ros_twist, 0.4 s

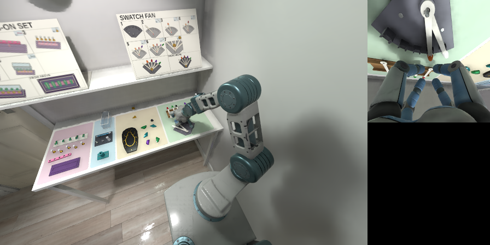R 591 7 68, 56 22 -80, 27 86 43, 31, tips 0 -26 157, 27 0 158, 0 25 157, -25 0 157. Base. Camera 13 140 726, 61 -19 -77, -30 -95 0

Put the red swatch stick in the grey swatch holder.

twist: {linear: {x: 0.168, y: 0.051, z: -0.010}, angular: {x: -0.01, y: 0.07, z: -0.58}}
gripper: {position: 0.033}
thumb: {thumb_x: 0.000, thumb_y: 0.000, thumb_z: 0.000}
index: {index_x: 0.000, index_y: 0.000, index_z: 0.000}
middle: {middle_x: 0.000, middle_y: 0.003, middle_z: 0.000}
ring: {ring_x: 0.000, ring_y: 0.000, ring_z: 0.000}
cmd_vel: {linear: {x: 0.000, y: 0.000}, angular: {z: 0.000}}
